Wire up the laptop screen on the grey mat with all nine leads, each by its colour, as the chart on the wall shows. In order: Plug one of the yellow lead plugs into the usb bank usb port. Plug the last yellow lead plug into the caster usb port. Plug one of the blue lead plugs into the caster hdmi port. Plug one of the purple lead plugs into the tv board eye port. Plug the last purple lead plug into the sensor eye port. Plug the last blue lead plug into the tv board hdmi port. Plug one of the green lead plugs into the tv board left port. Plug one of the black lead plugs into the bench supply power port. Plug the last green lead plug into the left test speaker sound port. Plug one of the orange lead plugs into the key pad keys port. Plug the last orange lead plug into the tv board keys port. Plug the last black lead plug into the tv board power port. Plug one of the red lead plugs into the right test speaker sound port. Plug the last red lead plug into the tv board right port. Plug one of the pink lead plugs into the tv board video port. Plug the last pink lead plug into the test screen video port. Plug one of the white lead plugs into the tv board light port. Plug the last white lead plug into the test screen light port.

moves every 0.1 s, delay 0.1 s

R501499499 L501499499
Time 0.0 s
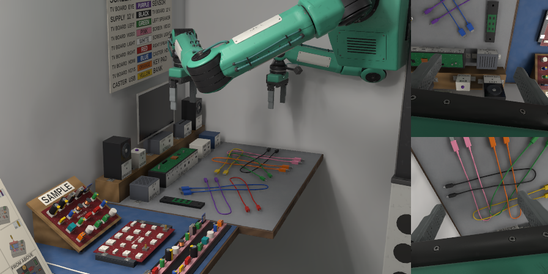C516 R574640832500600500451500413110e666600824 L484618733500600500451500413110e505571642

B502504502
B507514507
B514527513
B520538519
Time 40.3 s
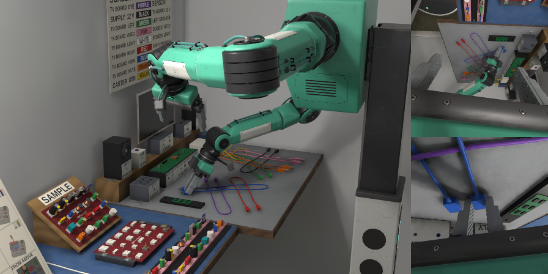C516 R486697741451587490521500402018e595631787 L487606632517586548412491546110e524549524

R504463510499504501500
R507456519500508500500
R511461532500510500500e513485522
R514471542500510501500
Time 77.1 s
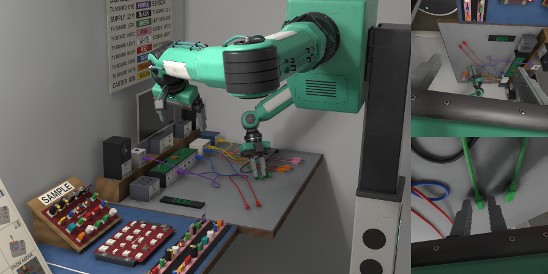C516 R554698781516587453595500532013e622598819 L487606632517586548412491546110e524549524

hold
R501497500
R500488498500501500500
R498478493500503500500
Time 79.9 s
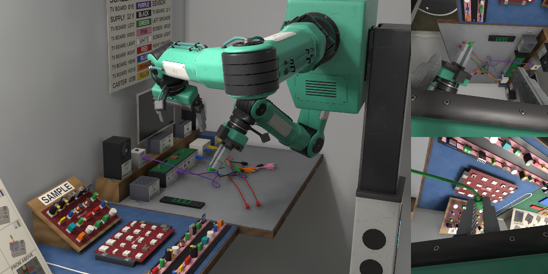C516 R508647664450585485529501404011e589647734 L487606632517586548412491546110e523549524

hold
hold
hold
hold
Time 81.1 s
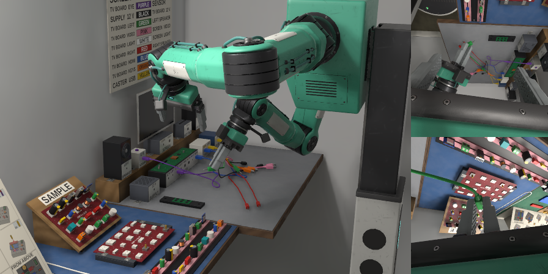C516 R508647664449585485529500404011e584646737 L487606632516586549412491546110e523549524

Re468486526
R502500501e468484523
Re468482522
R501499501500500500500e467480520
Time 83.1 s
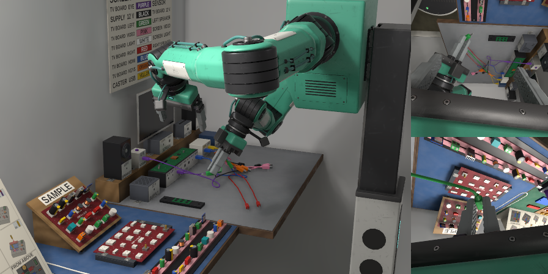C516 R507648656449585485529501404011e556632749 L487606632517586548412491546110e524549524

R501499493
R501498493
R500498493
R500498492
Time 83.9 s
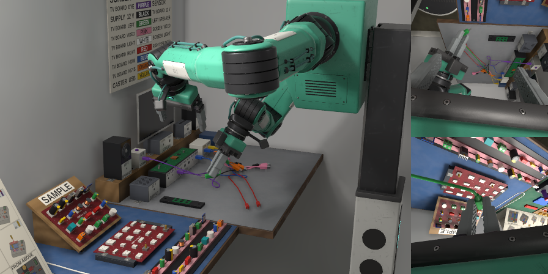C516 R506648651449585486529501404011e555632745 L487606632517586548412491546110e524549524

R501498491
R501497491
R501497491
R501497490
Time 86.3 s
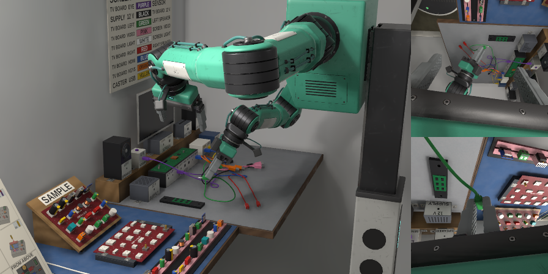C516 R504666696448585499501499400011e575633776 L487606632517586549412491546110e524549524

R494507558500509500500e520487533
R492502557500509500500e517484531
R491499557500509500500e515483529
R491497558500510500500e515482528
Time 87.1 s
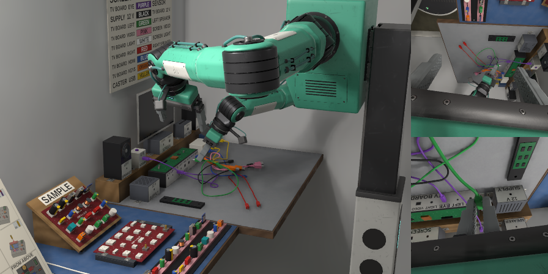C516 R496667746450586512474498404011e592619802 L487606632517586549412491546110e524549524

R488506553500508500500e507485516
R485522540500506500500e500494505
R481536524e493506493
R480540503500501501500e486515483
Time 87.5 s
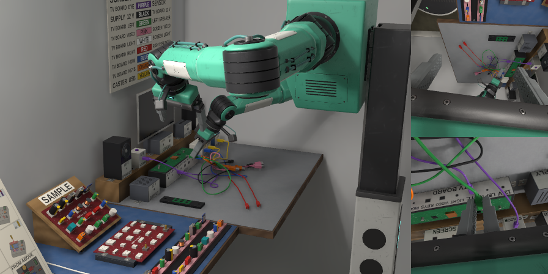C516 R490674767452586517464498407011e595613808 L487606632516586548412491546110e524549524

R481536488
R490528484
R499521487
R503511493
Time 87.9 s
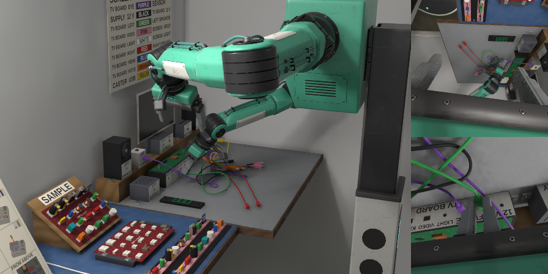C516 R483689763452586517463498407011e589620800 L487606632517586548412491546110e524549524

hold
R502500500
hold
hold
hold
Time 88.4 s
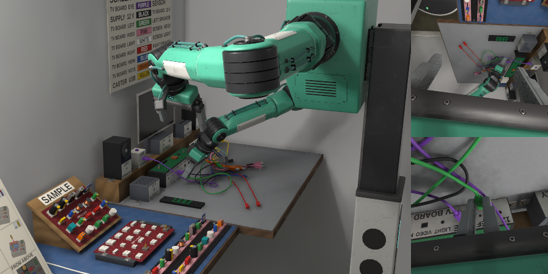C516 R484691762451586517463497407011e589622798 L487606632517586548412491546110e524549524

R500499501
R498500503
R497500504500500499500
R497500504
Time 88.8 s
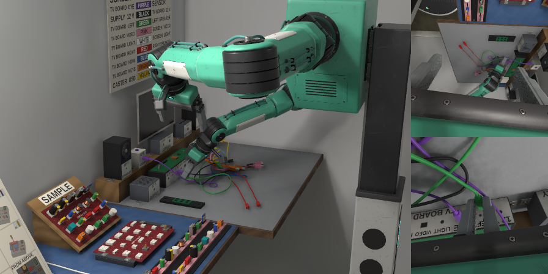C516 R483691763452586517463497407011e589622798 L487606632517586548412491546110e524549524

R497499504
R497499504
R497500504
R496500504
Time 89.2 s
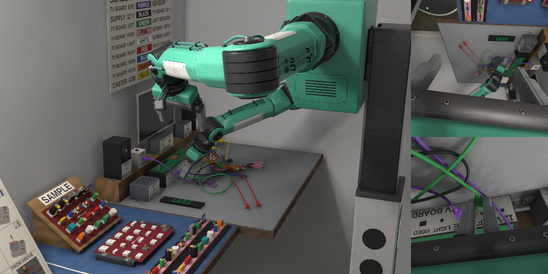C516 R481691764452586517463498407011e588621798 L487606632517586548412491546110e524549524

R496499503
R496499503
R496499503
R495499502
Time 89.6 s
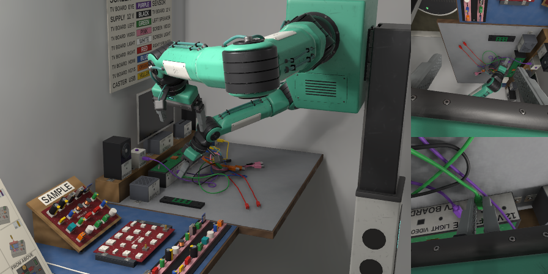C516 R479691766452586517463498407011e586621798 L487606632517586548412491546110e524549524

R494499502
R492499503
R490499505
R487500506
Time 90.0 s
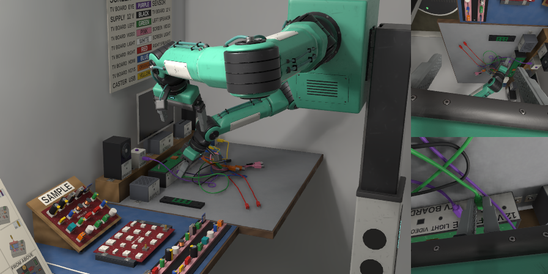C516 R479691766454587516463498407011e585621798 L488606632516586549412491546110e524549524

R485500507501500503500
R483500508501500504500
R481500509501500505500
R498501501500500501500
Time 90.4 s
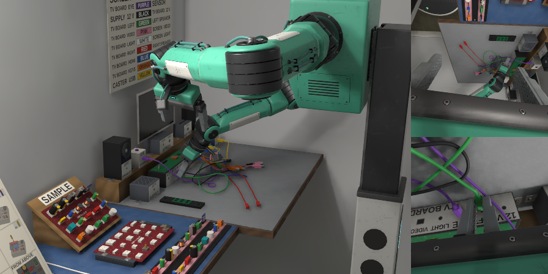C516 R479691766455588516463498407011e584621797 L489606632516586549412490546110e523549524

hold
R501503500
hold
hold
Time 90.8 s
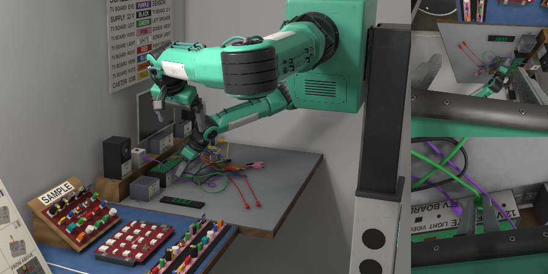C516 R478691766454587517463498407011e585621798 L487606632517586548412491546110e523549524

R502502499500500500500
R502501499500500501500
R502501500500500502500
hold
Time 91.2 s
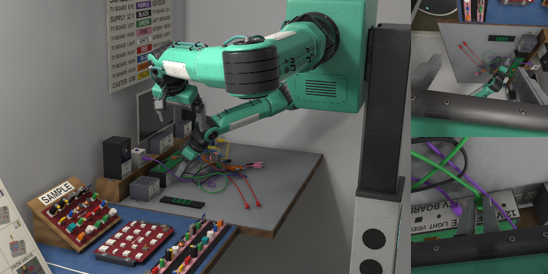C516 R478691766452586517463498407011e585621797 L487606632517586548412491546110e524549524

hold
R501501501499500500500
R499501501
R497501502
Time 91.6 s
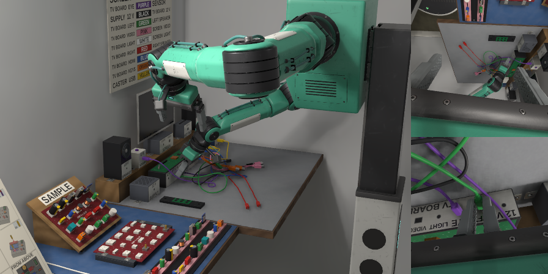C516 R478691766451585517463497407011e586622797 L487606632517586549412491546110e524549524

R495501503
R493501504
R492501504500500501500
R491501505501500502500
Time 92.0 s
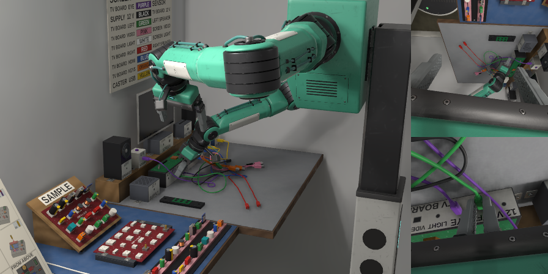C516 R477691766452586516463497407011e585621797 L488606632516586549412491546110e524549524

R489501506
R488501506501500503500
hold
hold
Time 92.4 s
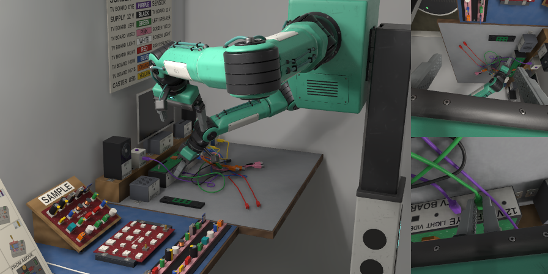C516 R476691767451585517463497407011e584622797 L488606632516586549412491546110e523549524

hold
R496501503
R501501500500500502510
R502501500500500501507
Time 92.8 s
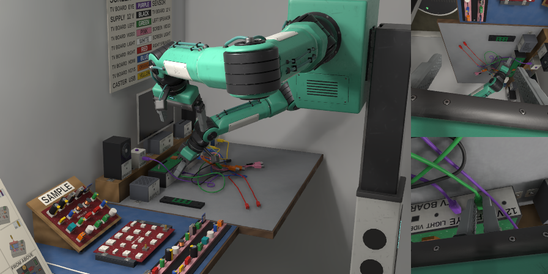C516 R476691767450585517463497407011e585622797 L488606632516586549412491546110e523549524

hold
hold
R504496499
R507488498
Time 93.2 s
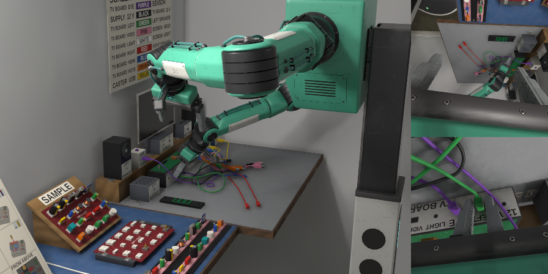C516 R476692767450585517463497407018e585622797 L487606632517586549412491546110e524549524

R510478497e505492510
R515465495e507488515
R520456496500499500500
R526458504499495497500
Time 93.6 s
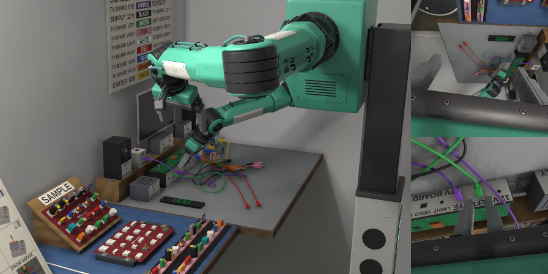C516 R481680765450585517464497407018e588619801 L487606632517586548412491546110e524549524

R531466516498489493504
R533482532498483489500
R533496543498479487500
R533503547498477486500
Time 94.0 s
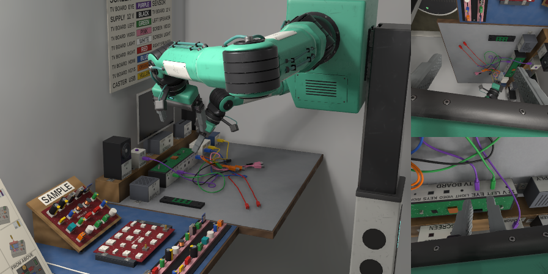C516 R494669774458591506482498402022e597607813 L488606632517586549412491546110e524549524

R533503548500477485505
R533503549502477485500
R533503548503477486500
R533503547504477487500
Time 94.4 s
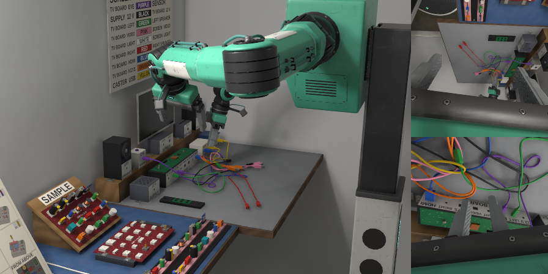C516 R509670794479598496517499401027e605592823 L487606632517586548412491546110e524549524

R531502545505478487503e504481508
R524502536504483490500
R517501526504488493500
R509500513502494496500
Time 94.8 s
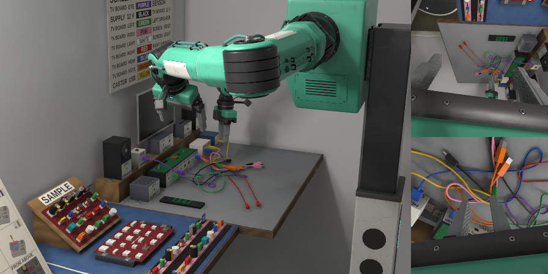C516 R521672812497600498544499410030e609584826 L487606632517586548412491546110e524549524

R504499504501498499500
hold
hold
hold
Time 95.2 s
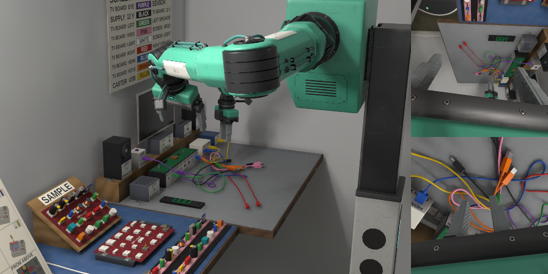C516 R522672814499600499547500412030e609583827 L487606632517586548412491546110e524549524

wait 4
R499500496500494500500
R496502493500486500500
R493503490500479500500
R490504487501474500500
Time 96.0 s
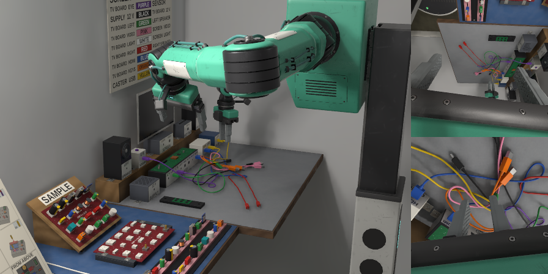C516 R521672812499600499556500417030e608584826 L488606632516586548412491546110e524549524

R489504485501471500500
R489504485500469500500
R489504486500469500500
R489504486500469500500
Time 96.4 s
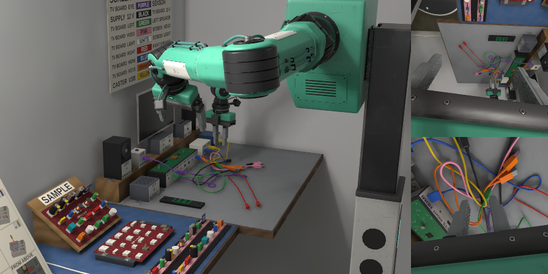C516 R516675806500600499586500448030e602587825 L487606632517586548412491546110e524549524

R489504486501470500500
R489503486501472500500
R492502489500478501500
R495502492500485501500e490500498
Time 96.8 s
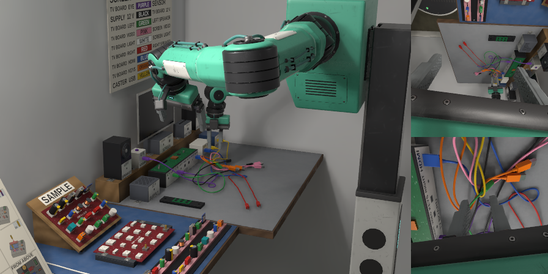C516 R511677801500600500600500491030e595589823 L487606632517586548412491546110e524549524

R498501497500492500500
hold
hold
hold
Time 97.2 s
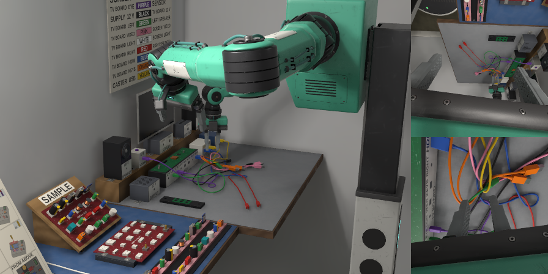C516 R509677799500600500600500506030e593589823 L487606632517586548412491546110e524549524

hold
hold
R502499500
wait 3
R504503504496501503497
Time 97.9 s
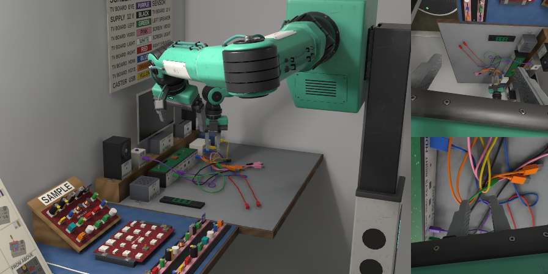C516 R509677799500600500600500505030e593589823 L487606632517586548412491546110e524549524

R508508508492502506500
R511511511488503508495
R512512512486503510489
R512513514486503511500
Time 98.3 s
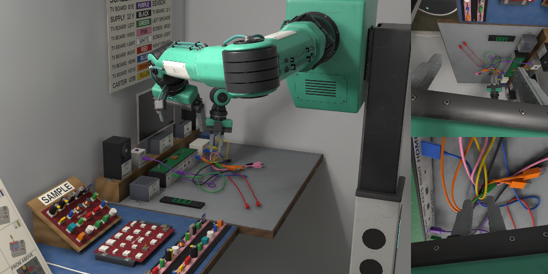C516 R512681802491599487600509502015e600588824 L487606632517586548412491546110e524549524

R512512515487503511497
R510509512489502510500
R508507509492501507500
R504504505496501504500
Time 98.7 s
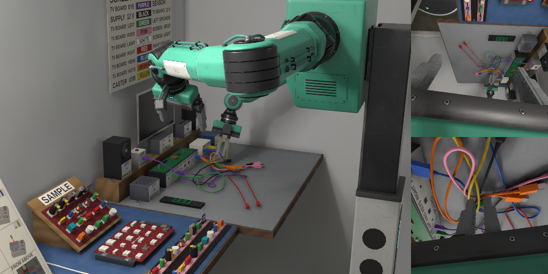C516 R517686807476592470597524495013e610588824 L488606632516586548412491546110e524549524

hold
hold
R501498499500500500500
R501500499
R499505497
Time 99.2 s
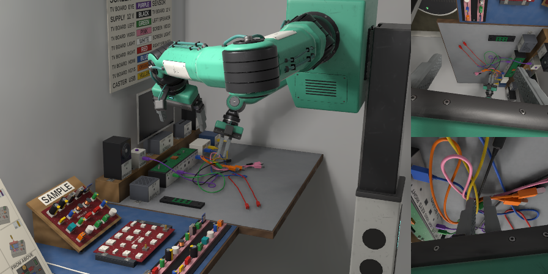C516 R518687808473591468596526494013e612589824 L487606632517586548412491546110e524549524

R497510495
R496513494
R497512494
R499507496
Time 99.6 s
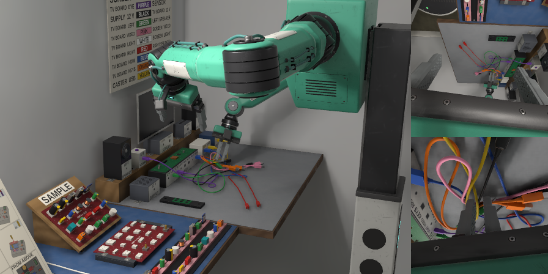C516 R516692806473591467596526494013e610592823 L487606632517586548412491546110e524549524

hold
hold
R501499499
hold
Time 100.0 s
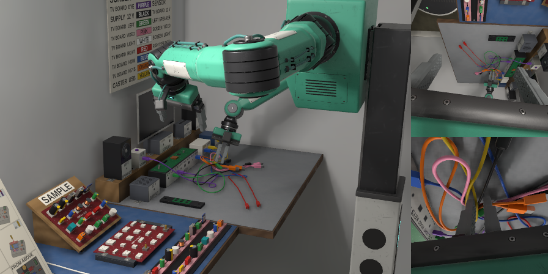C516 R516693806473591468596526494013e609593822 L488606632516586548412491546110e524549524

hold
hold
R500499499
hold
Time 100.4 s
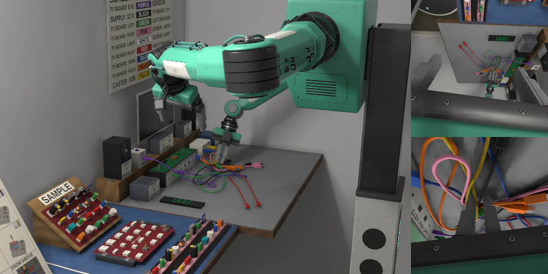C516 R516693806473591468596526494013e609593822 L487606632517586548412491546110e524549524

hold
hold
R501500499
R500501499500500500487
hold
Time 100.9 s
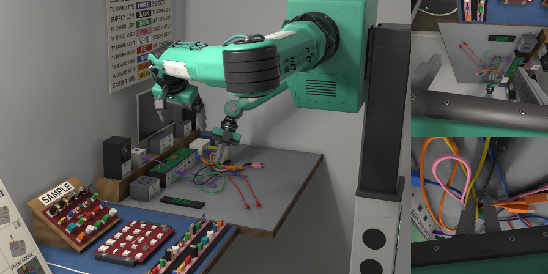C516 R515693805473591468596526494013e609593822 L487606632517586548412491546110e524549524

hold
hold
R502498500500501499500
R503493500500506498500
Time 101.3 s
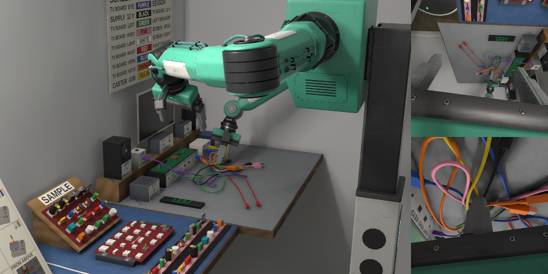C516 R515693805474591468596526494000e609593822 L487606632517586548412491546110e524549524

R505488500502512496500
R509486502503518494500
R513487504503524492500
R516490504503528491500
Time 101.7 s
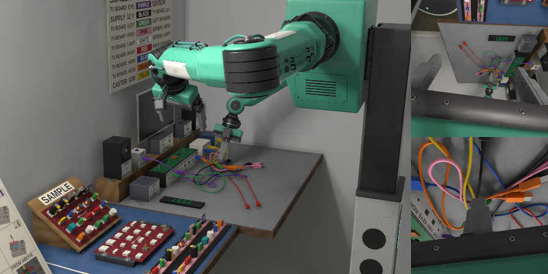C516 R518689806474594476595519474000e611589824 L487606632517586548412491546110e524549524

R517493505502530491500e506490504
R518495507501529491500e505490504
R518496508500528491500e505494502
R518497509500526492500
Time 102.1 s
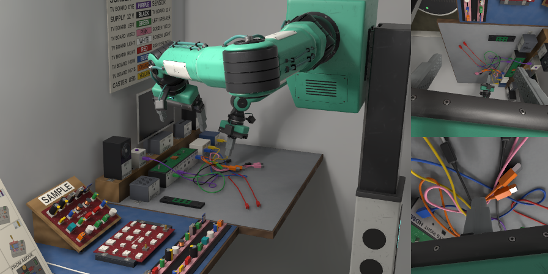C516 R525686809480597489576508436000e615584826 L487606632517586548412491546110e524549524

R517499509499524493500
R514499507498520494500
R512499506499515496500
R507499504499509498500
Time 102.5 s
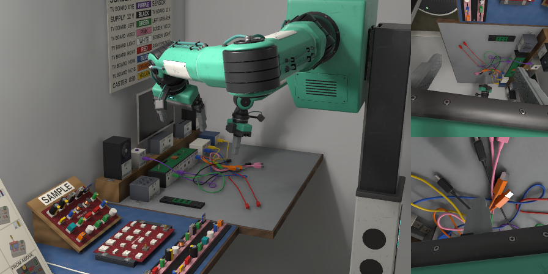C516 R532686812487599493551501414000e618583826 L488606632517586548412491546110e524549524

hold
R501500499500500500500
hold
hold
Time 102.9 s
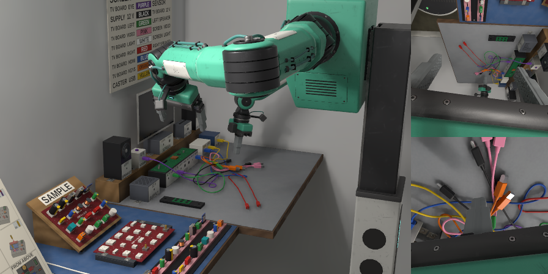C516 R533686813487599493547500412000e619582826 L487606632517586548412491546110e524549524

R496498499500494501500 L502506510500498500496
R491497499499488501510 L503513523499495500487
R485496498498482502508 L504520535498493500500
R481495498498477503510 L504525543497491500492
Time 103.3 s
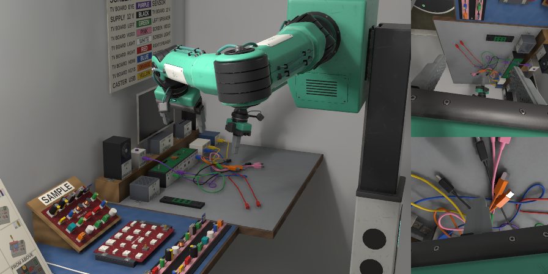C516 R530685813487599490557499418008e618583826 L488610639514586548410491542097e520553526

R479495497497473504500 L504527548498490500500
R479495497496472503503 L505527549498490500491
R480495497497473503500 L506527548497489500500
R481496497497476502500 L506527548497489500491
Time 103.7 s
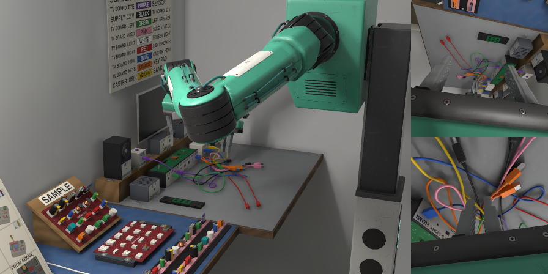C516 R521684812489597480585499447013e611586825 L490622660508588546404493529080e504575540

R482500497498484501500 L506528549498490499500
R484504497499492501500 L505528548498490499491e479540552
R491503498 L505528548498489500500
L505527548498489500491
